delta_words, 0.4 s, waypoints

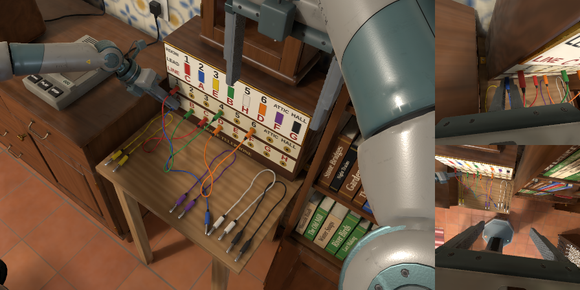R 90 366 372, 0 100 0, 80 0 -60, 128. L -115 846 813, 62 78 8, 70 -50 -52, 12. Base. Camera 917, 2 79 61, 100 -3 0

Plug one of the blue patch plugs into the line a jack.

R right 2 down 2 away 3 tipaway 0 L right 0 tipaway 1 tipright 1 open 15 B501500499
